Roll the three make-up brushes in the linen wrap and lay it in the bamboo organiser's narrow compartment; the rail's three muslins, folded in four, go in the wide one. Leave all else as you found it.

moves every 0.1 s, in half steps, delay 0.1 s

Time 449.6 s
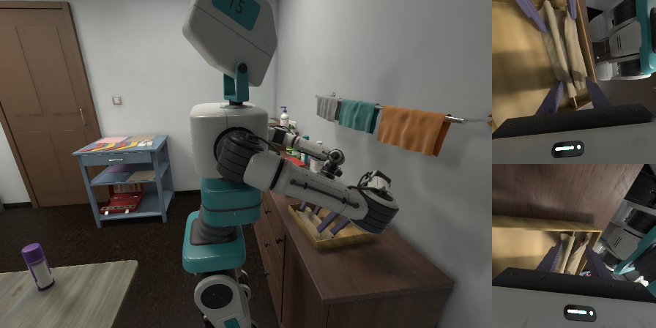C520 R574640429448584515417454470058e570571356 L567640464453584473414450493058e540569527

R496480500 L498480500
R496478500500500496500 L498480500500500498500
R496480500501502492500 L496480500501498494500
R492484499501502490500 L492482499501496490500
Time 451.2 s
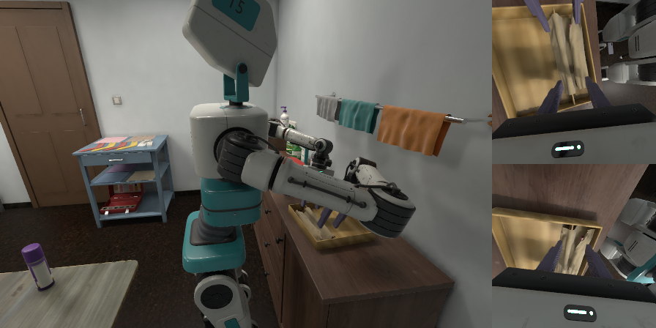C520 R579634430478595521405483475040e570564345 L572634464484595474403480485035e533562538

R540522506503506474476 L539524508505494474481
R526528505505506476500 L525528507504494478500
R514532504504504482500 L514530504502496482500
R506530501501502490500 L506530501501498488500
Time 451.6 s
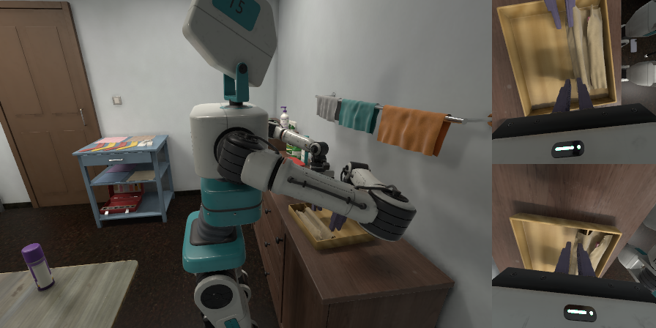C520 R585640431495597524402500479016e569566343 L578640466501597476402497481016e531564540

R502524500 L502526500500498496500
R500518500 L500518502
R500512500 L500512502
L500506500
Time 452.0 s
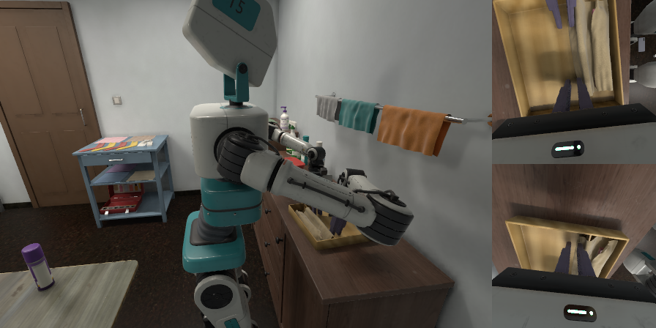C520 R585645431497597524402502480016e568568343 L578645466503597476402498480016e530566540

R500502500
hold
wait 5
R500502500 L500502500
hold
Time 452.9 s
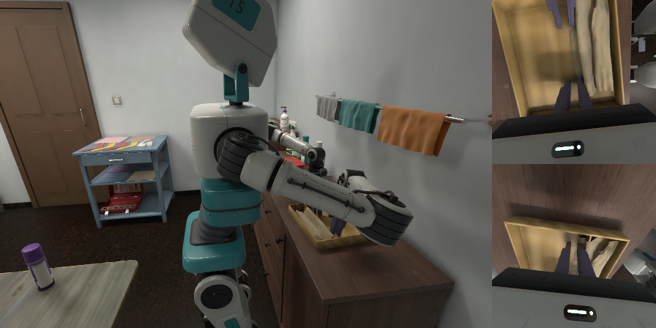C520 R585645431497597524402502480016e568568343 L578645466503597476402498480016e530566540

hold
R504500502 L504500500
R508502503 L508500501
R510502503 L510500501
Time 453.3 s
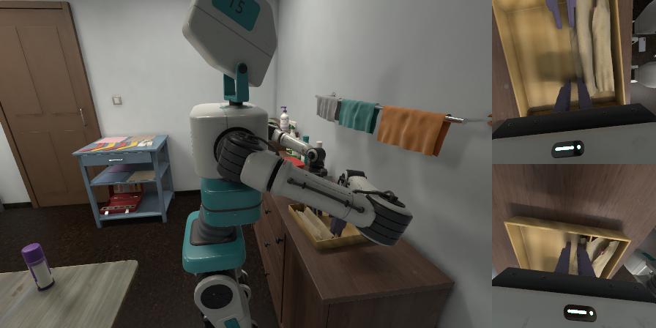C520 R586645432497597524402502480016e568568344 L579645466503597476402498480016e530566539

R510502503 L510502501
R508502503 L508500501
R508502501 L508500501
R506502501 L510502503
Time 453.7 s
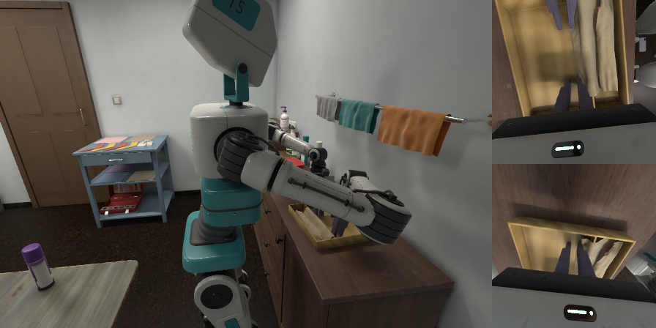C520 R588646432497597524402502480016e569568345 L581645466503597476402498480016e531566539

R504502500 L508502503
L504500500
hold
hold
hold
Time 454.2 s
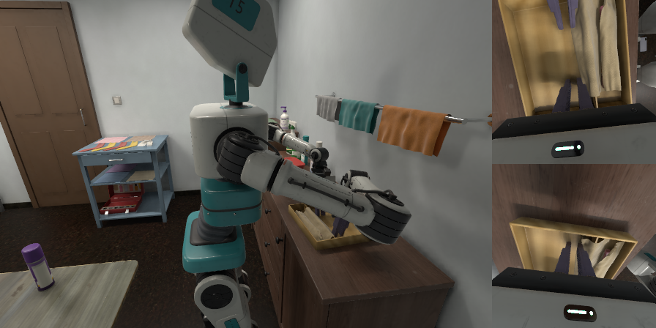C520 R588646432497597524402502480016e569568345 L582645466503597476402498480016e531566538

hold
R502492500 L498492500
R500484500 L494484501
R490482497 L486484498
R482486496 L480490496
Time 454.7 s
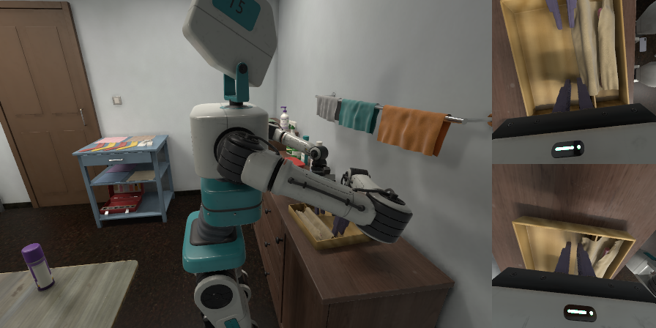C520 R587643432497597524402502480016e569567344 L580643466503597476402498480016e531565539

R482496496 L482496496
R486504496 L486502498
L492506499
hold
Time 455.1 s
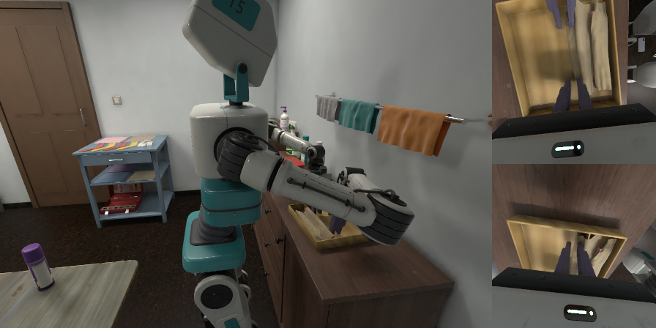C520 R584643431497597524402502480016e568567343 L577643466503597476402498480016e530565540

hold
hold
R498502496499498510503 L501500490497502510503
R499504492498496518500 L502502482496504518500
R500506496498496518500 L502506486498506518500
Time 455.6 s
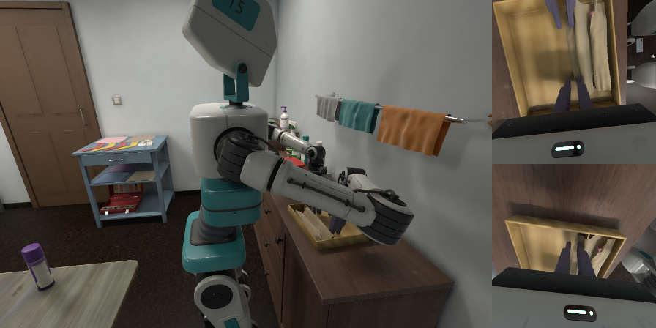C520 R584643431492597523402497479017e569568344 L577643464498597475402493481016e532566538

R498510498498496514500 L498510496498504514500
R498510500 L498508500
R498508500 L498508500500500502500
hold
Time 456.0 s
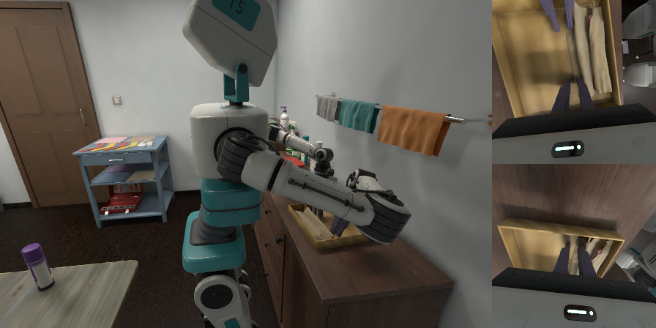C520 R584645430483596522403489477019e569569346 L577645463489596474403485483019e534567535

hold
hold
hold
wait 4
R500502500
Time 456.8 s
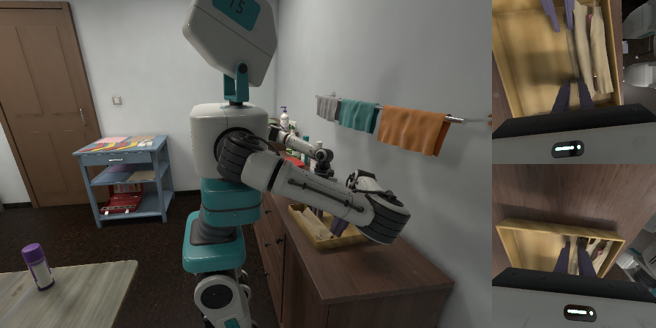C520 R584645430484596522403489477018e569569346 L577645463489596474403485483019e534567535

hold
R498502502500500502481 L500500500500500500481
hold
R500502502500500500500
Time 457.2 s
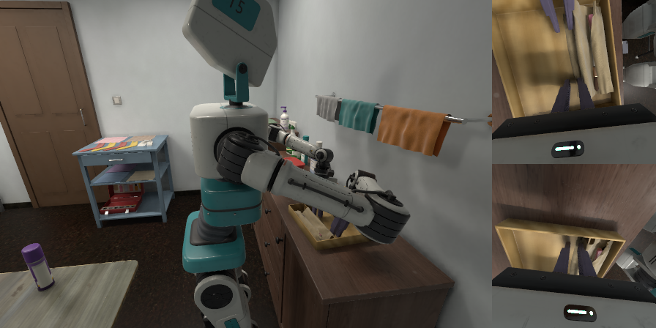C520 R584646430483596522403488477013e569569346 L577645463489596474403485483019e534567535

R500502500
hold
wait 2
L500502500
hold
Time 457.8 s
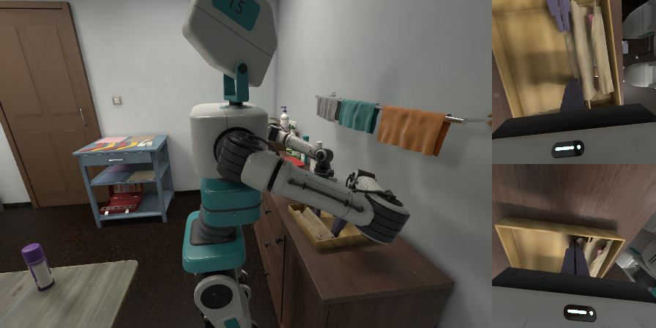C520 R584645431483596523403489477001e569569346 L577645463489596474403485483000e534567535

hold
hold
R502500496498500500500 L502492500500500500516
R503498494 L506484501500500500522
R504498496498502498500 L508478501502500496500
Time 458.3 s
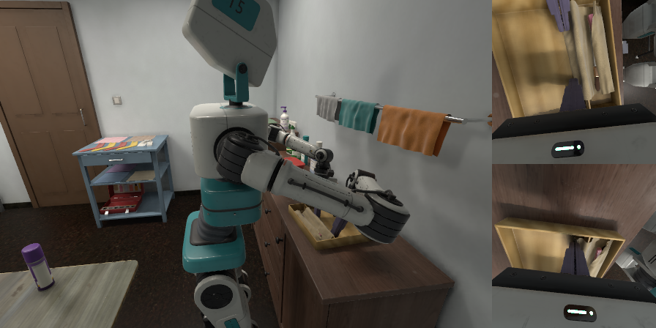C520 R584645430483596522403488477001e569569346 L577644463489596474403485483000e534567535

R506494499500502496500 L506476501501498492518
R510492501501502494500 L504472500501498490500
R514490504501502490500 L506470501501498488500
R512488503501502488500 L504474500501496488500
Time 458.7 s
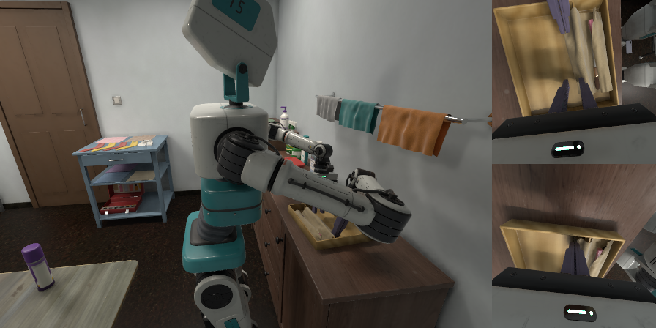C520 R586644430487597522403492478001e569568345 L579638463496597475402491482026e533564537

R510486501501502488500 L500482500501496488500
R510486501501502490500 L500490500
R508488501501502492500 L500498500500500498500
hold
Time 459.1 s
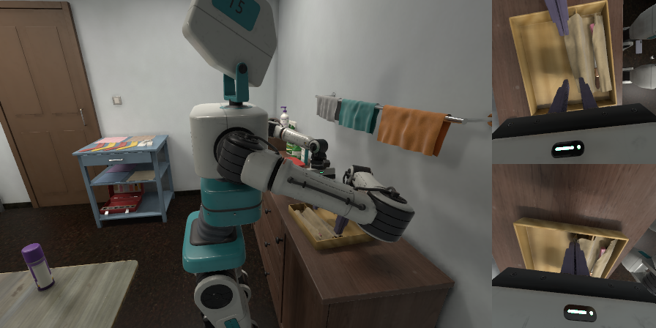C520 R588641431496597523402500480001e569566343 L579635463503597476402498480026e532563539

R500498500500500498500
hold
hold
R500492500 L498492500500500500504
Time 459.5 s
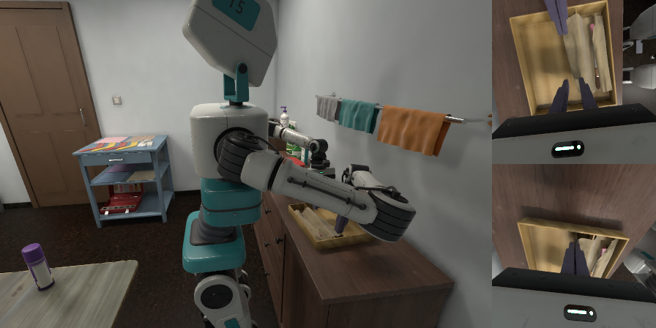C520 R588640431497597523402502480001e569566343 L579635463503597476402498480026e532563539

R498482500 L496484500500500500508
R494474499 L494482499
R490472499 L492484499500500500509
R486474498 L492486499
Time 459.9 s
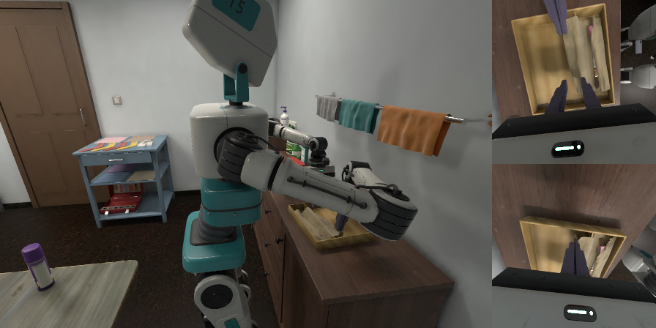C520 R587636430497597523402502480001e569563342 L578632463503597476402498480036e532561540

R484476496 L494488499
R484482496 L498492498
R486488496 L498496498
hold
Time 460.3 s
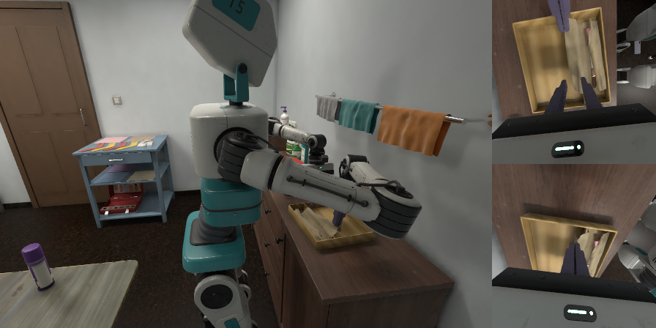C520 R584631430497597523402502480001e569562340 L577630463503597476402498480036e531561540

hold
hold
R506490523500500502500 L499494506500500502500
R511480546499500506500 L495488511500502504503
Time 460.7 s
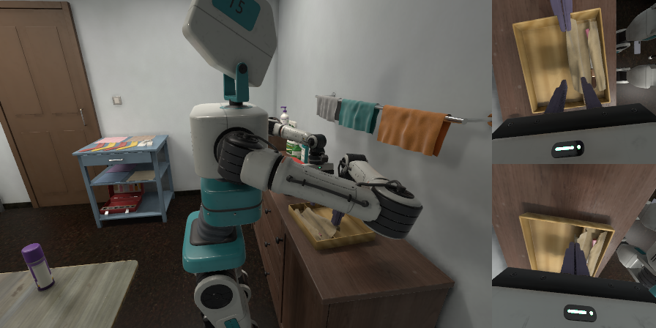C520 R584631430497597523402502480001e570562342 L577630463503597476402498480036e531560541

R522484559499498512500 L492484517499502508500
R528496557498496516500 L492484519499502510500
R520514536498496514500 L490484521499502510500
R511526513499496510513 L488484521499502510500
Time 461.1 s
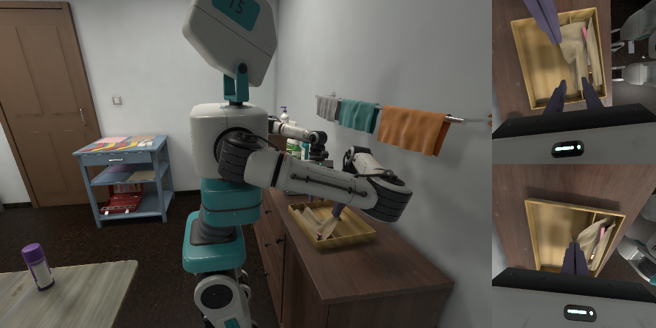C520 R588629442487597522403492478001e573562357 L575626467497597475402492482039e530558542

R504520500 L488486517499502510500
L488488515499502510503
L488490515499504510500
R500498500 L488490515499504510500
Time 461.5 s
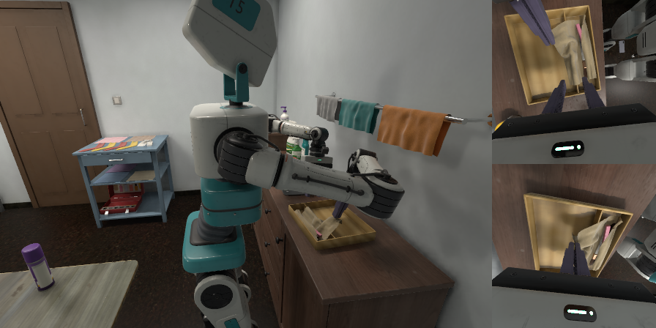C520 R589632443483596521403489477014e573563358 L572623471489596474403485483042e529557544

R502490500 L487492513499502512500
R504478498500500500504 L487494509499502512503
R505470494 L487496507499502510500
R501470490 L487496505499502510500
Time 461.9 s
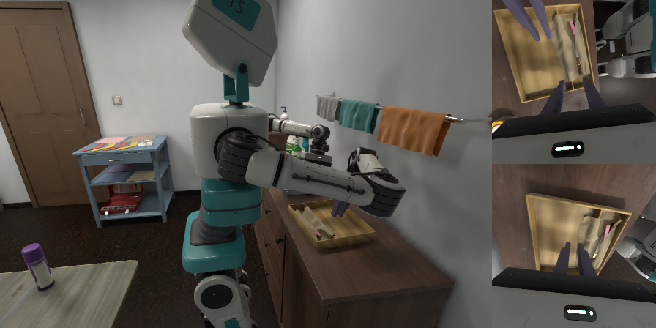C520 R590629442484596521403489477018e573561358 L569621473481594473404476486045e529557544

R488478483500500502500 L487498505499502510500
R474486479 L488500503499504510500
R470492477500500502500 L488500501499504510500
R468496478 L488502499499502510503
